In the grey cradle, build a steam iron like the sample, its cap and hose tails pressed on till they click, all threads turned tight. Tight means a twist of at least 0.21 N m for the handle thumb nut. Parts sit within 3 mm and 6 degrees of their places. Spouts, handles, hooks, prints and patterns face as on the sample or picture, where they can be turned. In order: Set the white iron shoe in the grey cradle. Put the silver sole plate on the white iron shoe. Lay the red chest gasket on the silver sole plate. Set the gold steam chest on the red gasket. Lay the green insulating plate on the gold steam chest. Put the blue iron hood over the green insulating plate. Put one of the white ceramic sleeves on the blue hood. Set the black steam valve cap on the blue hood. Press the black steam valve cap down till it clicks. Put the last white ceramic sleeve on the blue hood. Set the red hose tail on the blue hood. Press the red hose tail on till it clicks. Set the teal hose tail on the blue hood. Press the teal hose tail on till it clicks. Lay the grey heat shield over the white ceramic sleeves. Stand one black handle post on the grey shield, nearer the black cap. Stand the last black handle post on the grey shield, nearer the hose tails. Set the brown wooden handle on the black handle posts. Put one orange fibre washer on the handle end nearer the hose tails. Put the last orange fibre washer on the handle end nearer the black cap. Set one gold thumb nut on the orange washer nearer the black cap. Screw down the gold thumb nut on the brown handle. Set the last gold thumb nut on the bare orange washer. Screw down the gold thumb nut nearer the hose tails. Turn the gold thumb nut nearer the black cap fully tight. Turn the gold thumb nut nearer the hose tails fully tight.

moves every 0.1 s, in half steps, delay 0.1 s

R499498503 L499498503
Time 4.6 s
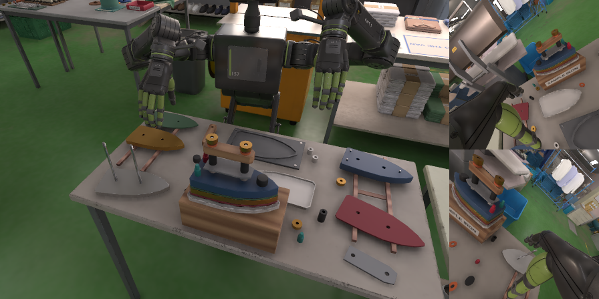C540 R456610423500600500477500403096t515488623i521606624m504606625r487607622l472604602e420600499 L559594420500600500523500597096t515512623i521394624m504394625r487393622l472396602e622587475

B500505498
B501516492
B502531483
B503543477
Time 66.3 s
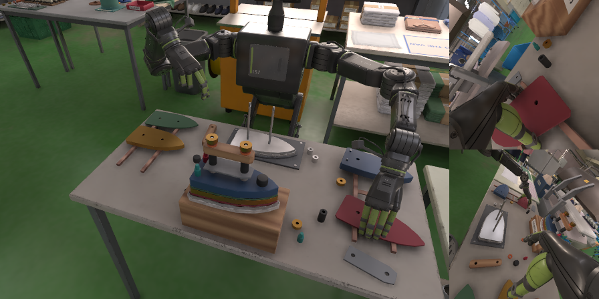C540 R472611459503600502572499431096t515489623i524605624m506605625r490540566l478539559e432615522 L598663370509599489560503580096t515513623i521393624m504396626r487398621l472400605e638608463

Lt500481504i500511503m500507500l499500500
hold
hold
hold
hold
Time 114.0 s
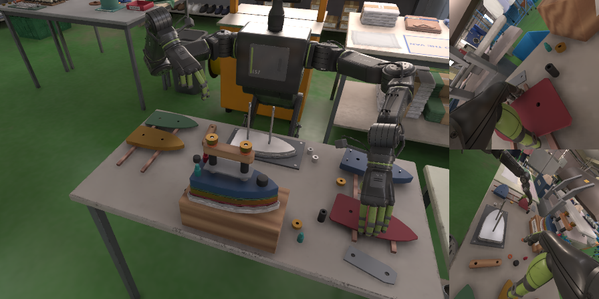C540 R472611459503600502572499431096t515489623i524605624m506605625r490540566l478539559e432615522 L593660371511599491538504592091t515506624i521400626m504398625r488399622l472400604e637603463

L500486500t500485502i500508500m500507500
Lt500488501i500507499m500506500l500505502
L499494503t500496499i500501499m500502500l500497499
Lt500521497i500488498m500494500r499501499l501498500
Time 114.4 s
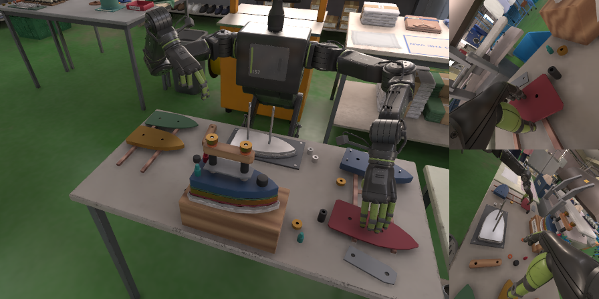C540 R472611459503600502572499430096t515489623i524605624m506605625r490540566l478539559e432615522 L593658371511599492538503592058t515483628i521414627m504407626r488400622l472405607e637603463

Ll500498499
Ll500499499
hold
hold
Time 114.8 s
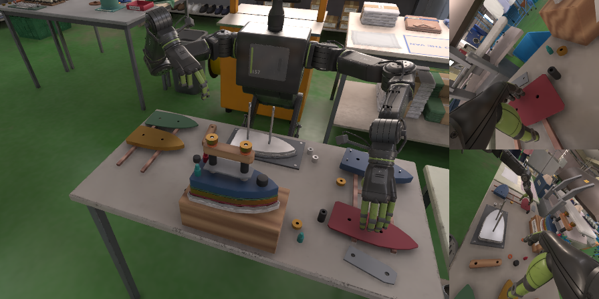C540 R472611459503600502572499431096t515489623i524605624m506605625r490540566l478539559e432615522 L593658372512599492538503592085t515502625i521403626m504402626r487401622l472402606e637603463

Ll500499500
hold
hold
hold
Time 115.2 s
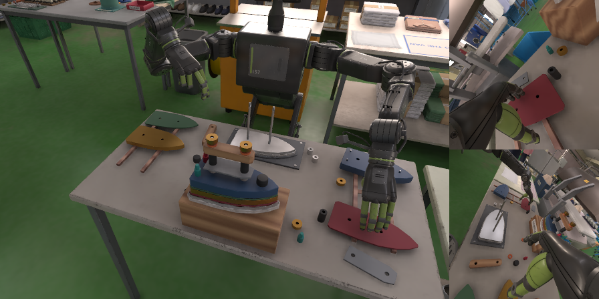C540 R472611459503600502572499431096t515489623i524605624m506605625r490540566l478539559e432615522 L593658372512599492538503592087t515504625i521402625m504402626r487401622l472401605e637603463

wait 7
L499488503t500511497i500488496m500488497r500488498l501494496
L499478503t500519492i500481492m500481493r500483494l501487492
L499466503t499517493r500484494
L499462503t500510495l499491493
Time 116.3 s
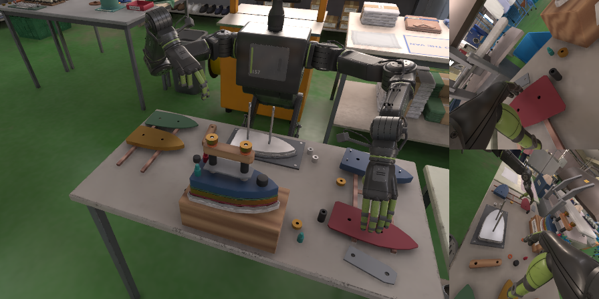C540 R472611459503600502572499431096t515489623i524605624m506605625r490540566l478539559e432615522 L593655372512599492538503592096t515517620i521388620m504387621r487388618l473392600e637602463

L499466503l499495496
L498476501
L498486501
L499492503
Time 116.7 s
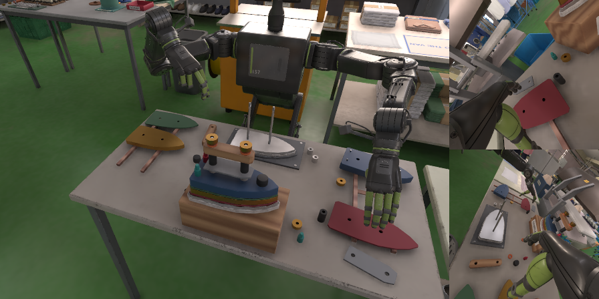C540 R472611459503600502572499431096t515489623i524605624m506605625r490540566l478539559e432615522 L593649372512599492538503592096t515523617i521383618m504383619r487382615l472385594e637600464

hold
hold
hold
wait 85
L499500494500504500500
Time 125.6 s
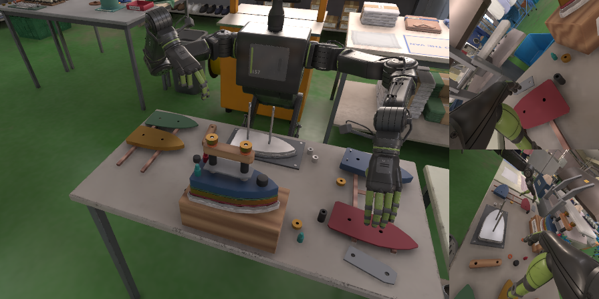C540 R472611459503600502572499431096t515489623i524605624m506605625r490540566l478539559e432615522 L593649372512599492538503592096t515523617i521383618m504383619r487382615l472385594e637600464

L501504486500508500500
L500510477500512500500
L501512469499514498500
L501510474499512498500
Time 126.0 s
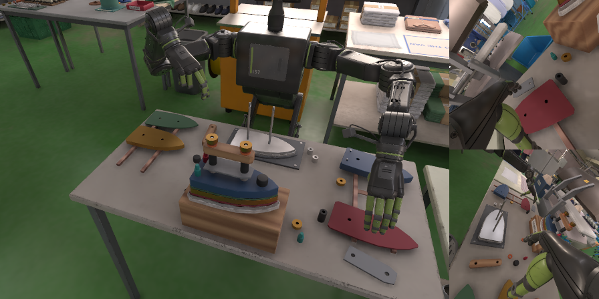C540 R472611459503600502572499431096t515489623i524605624m506605625r490540566l478539559e432615522 L593651368511599492545503589096t515523617i521383618m504383619r487382615l472385594e634602462

L500504484498508501500
L500500493498504501500
hold
L500496500
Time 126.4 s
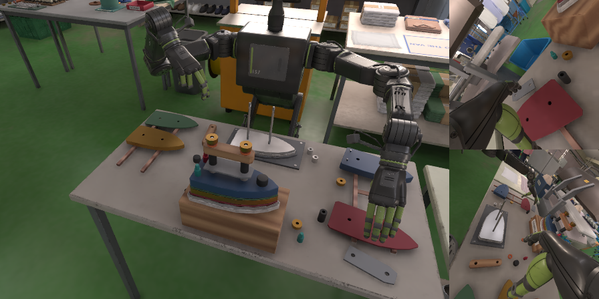C540 R472611459503600502572499431096t515489623i524605624m506605625r490540566l478539559e432615522 L593653364511599490549503587096t515523617i521383618m504383619r487382615l472385594e630604460

hold
hold
hold
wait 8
L499512503t500498501r500502501l500502502
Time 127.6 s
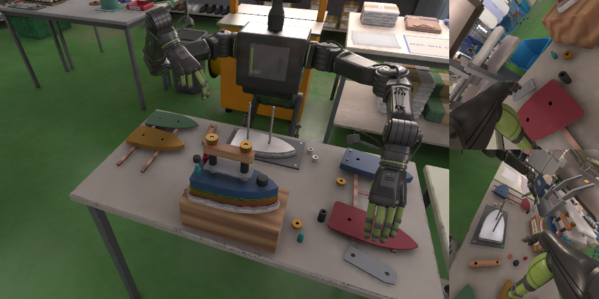C540 R472611459503600502572499431096t515489623i524605624m506605625r490540566l478539559e432615522 L593652364511599490549503587096t515523617i521383618m504383619r487382615l472385594e629604459

L499526503t500493502i500503501m500502500
L499536503502502499500t500498500i500502501m500502501
L499538503t500494502i500503501
L498532501t500488504i500505502m500503501
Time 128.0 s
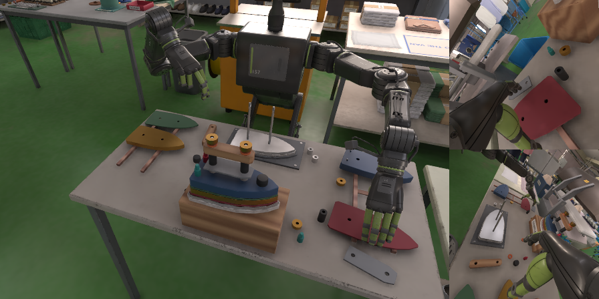C540 R472611459503600502572499431096t515489623i524605624m506605625r490540566l478539559e432615522 L593659364511599491550502587096t515519618i521385618m504384619r487384616l472387596e629607459

L499524503t500480506i500509503m500505501e496508498
L499512503e496498500
L499504503t500491502r500504503l500504503e497502499
Lt500518494i500493498m500496500r501500500l500501500e497502499
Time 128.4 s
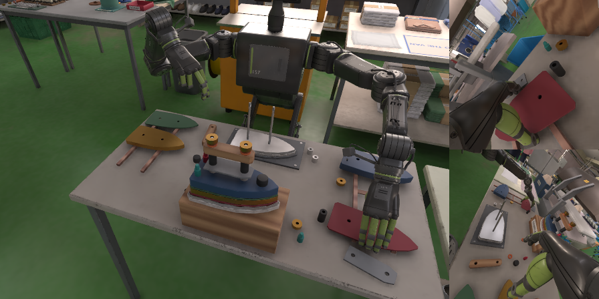C540 R472611459503600502572499431096t515489623i524605624m506605625r490540566l478539559e432615522 L593664364511599491550502587096t515504623i521391620m504389620r487384616l472387596e629608459

Lt501522492i501492498r500499499l500499499
Lt501520492
Lt500505498i500499500
Lt500498501
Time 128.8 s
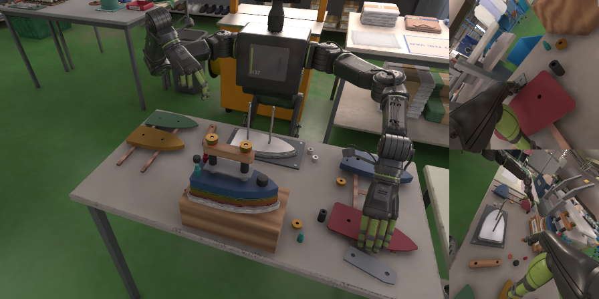C540 R472611459503600502572499431096t515489623i524605624m506605625r490540566l478539559e432615522 L593664364511599491550502587096t516525616i521383618m504385620r487384616l472387596e629609459

Lt499497502
Lt500498501i500501500
Lt500499500
hold
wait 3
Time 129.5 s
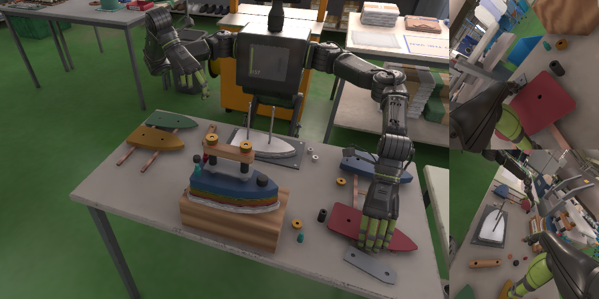C540 R472611459503600502572499431096t515489623i524605624m506605625r490540566l478539559e432615522 L593664364511599491550502587096t515521618i521385619m504385620r487384616l472387596e629609459

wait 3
L497496499
L495496496
L496496498498500501500
L497496499
hold
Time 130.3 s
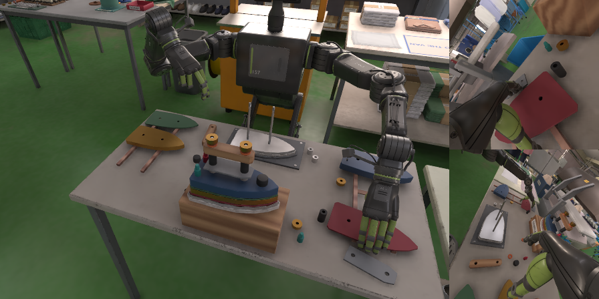C540 R472611459503600502572499431096t515489623i524605624m506605625r490540566l478539559e432615522 L593664363511599490550503587096t515521618i521385619m504385620r487384616l472387596e628609458

L499498503
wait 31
Lt500494503i500507504m500507504r500507504l500506505
Lt500489506i500511506m500512505r500511506l500510507
Li500512505m500512504r500511505l500510507
